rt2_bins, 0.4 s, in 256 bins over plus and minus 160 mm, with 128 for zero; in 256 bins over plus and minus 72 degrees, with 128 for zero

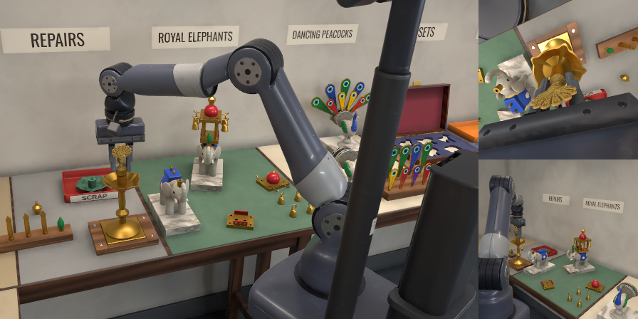R 565 227 210, 0 0 -100, 42 91 0, 27. Base. Camera -399 838 807, 61 -66 -45, -70 -71 8

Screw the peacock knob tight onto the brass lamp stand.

0 127 128 128 128 129 42 224 128 128 128
